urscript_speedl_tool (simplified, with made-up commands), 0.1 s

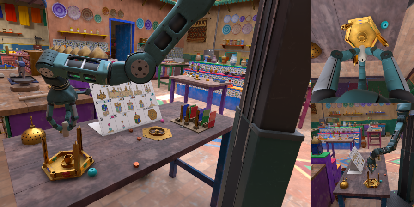R -314 293 629, 1 100 1, 15 0 -99, 17, tips 0 -16 152, 14 8 152, -15 9 152. Base. Camera 466, 2 29 96, 100 -6 0

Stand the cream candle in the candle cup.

speedl(in_tool([-0.027, 0.007, 0.095, -0.03, -0.02, -0.34]), a=5)
rq_move(253)
set_thumb([0.000, 0.010, -0.005])
set_index([-0.010, -0.005, -0.005])
set_middle([0.015, -0.010, -0.005])
set_base([0.000, 0.000, 0.00])
